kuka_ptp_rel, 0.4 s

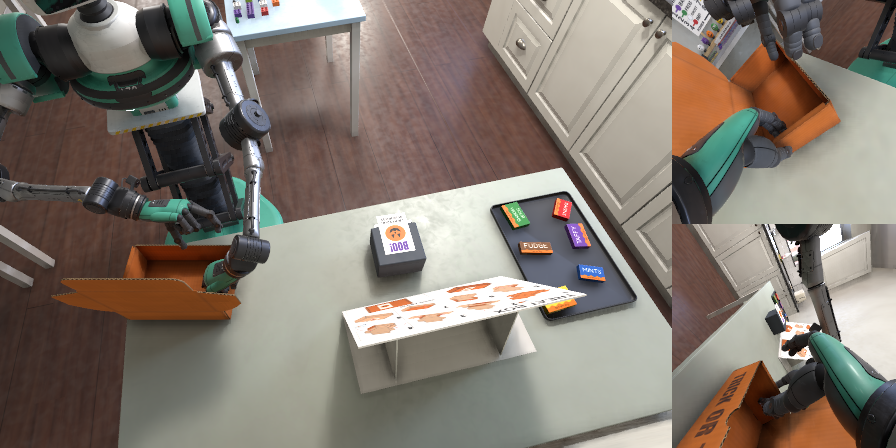R joints 69 35 -77 105 67 -30 -29, 499 86 140, 47 31 -83, -3 94 34, 86, tips 15 -4 124, 23 97 126, 6 97 125, -10 40 67, -21 40 59. L joints 71 11 -41 34 75 -90 -96, 608 123 48, 7 4 -100, 27 96 6, 16, tips 16 -46 124, 24 -77 125, 6 -77 124, -10 -44 57, -22 -42 52. Torso joints 255. Base. Camera 1030 303 927, -50 11 -86, 28 96 -4

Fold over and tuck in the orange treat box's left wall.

R: PTP_REL {A1 -0.34, A2 -6.93, A3 -0.17, A4 -11.29, A5 18.87, A6 0.09, A7 -27.62}
R: GRIP(86.0)
L: PTP_REL {A1 -0.03, A2 0.02, A3 0.00, A4 0.10, A5 -0.01, A6 -0.01, A7 0.06}
L: GRIP(1.4)
